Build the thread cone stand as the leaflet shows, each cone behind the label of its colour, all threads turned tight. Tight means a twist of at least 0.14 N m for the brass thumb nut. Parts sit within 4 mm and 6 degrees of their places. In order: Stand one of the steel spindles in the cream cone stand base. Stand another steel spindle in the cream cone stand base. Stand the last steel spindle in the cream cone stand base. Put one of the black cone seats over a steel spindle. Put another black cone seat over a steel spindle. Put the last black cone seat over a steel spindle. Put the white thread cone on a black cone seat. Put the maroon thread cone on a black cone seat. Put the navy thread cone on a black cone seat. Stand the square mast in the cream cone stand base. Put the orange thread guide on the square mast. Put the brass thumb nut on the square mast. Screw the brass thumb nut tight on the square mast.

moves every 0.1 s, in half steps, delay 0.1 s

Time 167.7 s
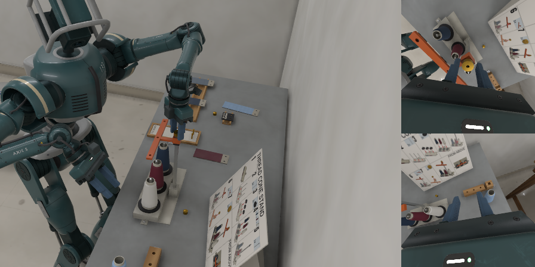C537 R460745506569569480471501404040e352728497 L503748580503600501556499417037e509690654

hold
L500500500500500500463
hold
hold
hold
hold
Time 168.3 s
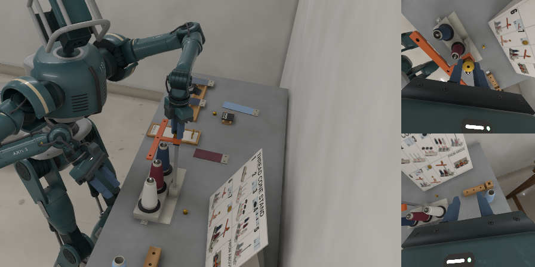C537 R460745506569569480471501404040e352728497 L503748580503600501556499417024e509690654

hold
L500502500500524500500
L500502500500568500500
L500502500503598500500
L500500500503606500500e506514499
L500500500503608500500
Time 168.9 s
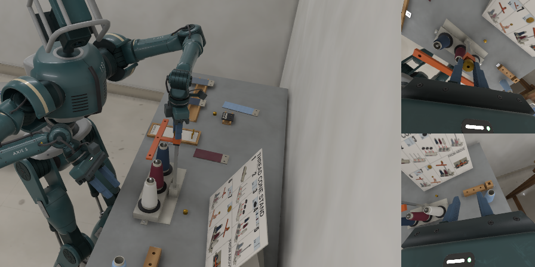C537 R460745506569569480471501404040e352728497 L503748580503600501516500401023e510693654

L500500500501608498500
L502500501501608498500
L502500501503610500500
L500500500503608500500
L500500500501608498500e504510498
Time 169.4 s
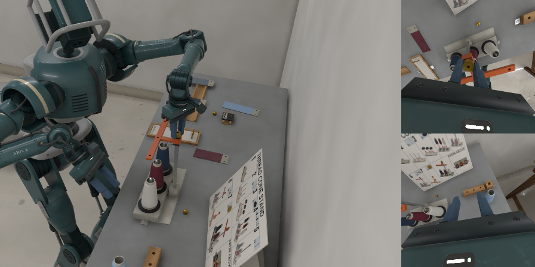C537 R460745506569569480471501404040e352728497 L503748580502600501425502434023e512698653

L500500500501610498500
L500500500501610498500
L500500500501608498500
L500500500501608498500
L500500500501608498500
